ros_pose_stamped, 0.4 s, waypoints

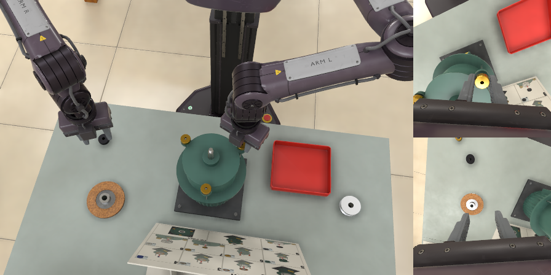R 469 -282 282, 0 0 -100, -38 92 0, 47. L 412 81 237, 0 0 -100, 43 90 0, 26. Base. Camera 842 75 1178, -42 -8 -90, -16 99 -2
right_pose: {position: {x: 0.4690, y: -0.2817, z: 0.2816}, orientation: {x: -0.196, y: 0.981, z: 0.002, w: 0.000}}
right_gripper: {position: 0.0467}
left_pose: {position: {x: 0.4119, y: 0.0807, z: 0.2372}, orientation: {x: -0.221, y: -0.975, z: -0.001, w: 0.002}}
left_gripper: {position: 0.0258}
base: {forward: 0.0000, left: 0.0000, turn_left: 0.000}

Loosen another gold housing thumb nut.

right_pose: {position: {x: 0.4452, y: -0.1911, z: 0.2781}, orientation: {x: -0.197, y: 0.980, z: 0.002, w: 0.000}}
left_pose: {position: {x: 0.4313, y: 0.1212, z: 0.2563}, orientation: {x: -0.315, y: -0.949, z: -0.002, w: 0.001}}
left_gripper: {position: 0.0128}
base: {forward: 0.0000, left: -0.0001, turn_left: 0.000}
